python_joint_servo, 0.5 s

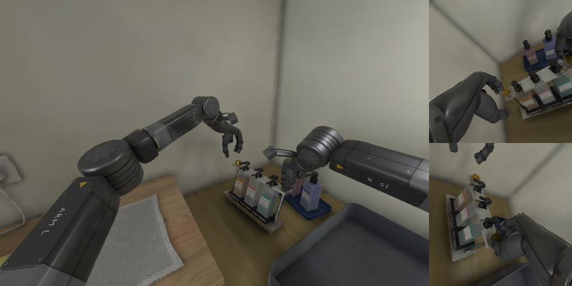R joints 110 11 -92 68 -106 66 -134, 658 27 930, 0 0 -100, 96 29 0, 7, tips 31 39 120, 24 71 127, 5 51 120, -11 43 56, -22 42 51. L joints 115 31 -91 49 98 -67 -4, 718 243 997, 0 0 -100, -92 39 1, 42, tips 15 -18 124, 23 -75 126, 6 -75 125, -10 -40 66, -21 -39 60. Torso joints 176. Base. Head 25 14. Camera 172 43 1292, 82 41 -40, 42 -90 -7
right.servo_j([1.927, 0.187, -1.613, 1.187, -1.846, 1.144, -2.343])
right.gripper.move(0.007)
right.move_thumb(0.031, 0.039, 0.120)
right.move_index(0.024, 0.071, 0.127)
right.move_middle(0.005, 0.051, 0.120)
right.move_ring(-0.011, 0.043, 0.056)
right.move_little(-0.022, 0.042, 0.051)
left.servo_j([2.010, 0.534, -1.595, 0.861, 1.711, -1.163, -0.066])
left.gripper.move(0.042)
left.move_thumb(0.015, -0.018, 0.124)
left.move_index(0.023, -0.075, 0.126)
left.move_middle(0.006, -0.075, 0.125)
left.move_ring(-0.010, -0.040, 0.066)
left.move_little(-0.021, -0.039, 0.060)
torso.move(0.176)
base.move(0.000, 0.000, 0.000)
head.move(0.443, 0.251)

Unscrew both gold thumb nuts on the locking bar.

right.servo_j([1.927, 0.190, -1.616, 1.185, -1.853, 1.144, -2.341])
right.gripper.move(0.000)
right.move_thumb(0.015, 0.074, 0.099)
right.move_index(0.020, 0.037, 0.112)
right.move_middle(0.005, 0.044, 0.116)
right.move_ring(-0.011, 0.043, 0.055)
left.servo_j([2.009, 0.532, -1.594, 0.857, 1.711, -1.163, -0.069])
left.move_middle(0.006, -0.076, 0.125)
head.move(0.440, 0.251)
